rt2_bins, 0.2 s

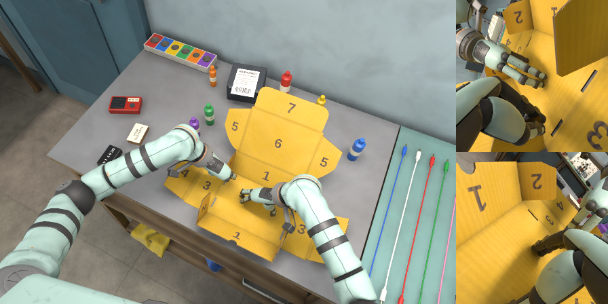R 514 -11 14, 1 2 -100, 0 100 2, 81, tips 14 -5 103, 18 88 105, 3 91 105. L 544 111 42, 29 -1 -96, 4 100 0, 0, tips 10 -33 104, 18 -42 105, 4 -43 104. Base. Camera 167 -96 903, 46 24 -86, 44 -90 -1

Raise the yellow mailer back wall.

0 128 128 128 128 128 128 2 128 128 128 128 128 128 128 127 128 123 128 119 128 127 129 255 129 128 128 128 129 127 128 128 128 128 128 128
